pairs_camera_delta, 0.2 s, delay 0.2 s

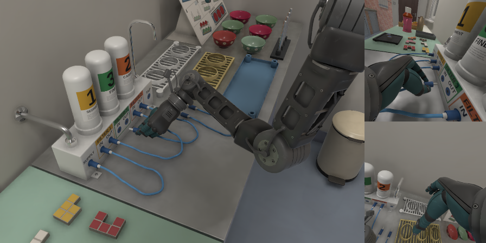R 28 -381 946, -9 76 64, -77 -46 44, 96, tips 15 -12 123, 21 106 124, 4 106 125, -13 107 122. L -134 27 1015, -69 41 59, 23 -64 73, 3, tips 15 -33 125, 17 -58 126, 6 -45 63, -10 -43 55. Base. Camera 737, 0 -76 -65

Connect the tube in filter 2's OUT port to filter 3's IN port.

R: position x=+0 y=+0 z=+0 | L: position x=-13 y=+8 z=-15 rotation rx=-0.4 ry=+7.7 rz=+7.1 grip=-3 thumb thumb_x=+2 thumb_y=-17 thumb_z=-5 index index_x=+2 index_y=+16 index_z=-6 middle middle_x=+0 middle_y=+0 middle_z=+0 ring ring_x=+0 ring_y=+1 ring_z=+0 | base forward=+0 left=+0 turn_left=+0.0
